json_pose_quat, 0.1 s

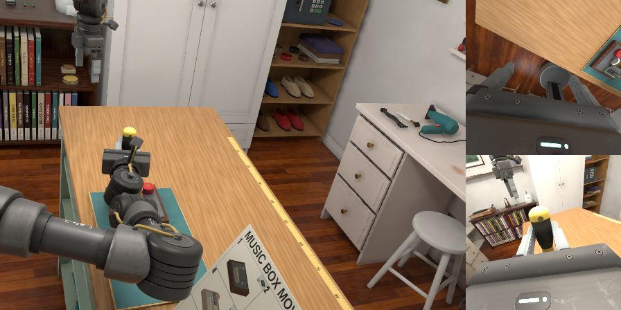R 521 -25 227, 48 88 -1, 88 -48 2, 33. L 547 319 278, 0 0 -100, 0 -100 0, 110. Base. Camera -24 -1012 910, 59 63 -51, 79 -58 20
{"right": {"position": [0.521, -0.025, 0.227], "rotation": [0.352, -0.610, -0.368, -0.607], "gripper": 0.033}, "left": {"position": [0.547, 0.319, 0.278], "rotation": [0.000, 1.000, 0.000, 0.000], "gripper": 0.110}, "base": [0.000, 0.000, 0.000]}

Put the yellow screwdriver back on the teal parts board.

{"right": {"position": [0.520, -0.025, 0.239], "rotation": [0.356, -0.608, -0.371, -0.605], "gripper": 0.000}, "left": {"position": [0.546, 0.319, 0.278]}}
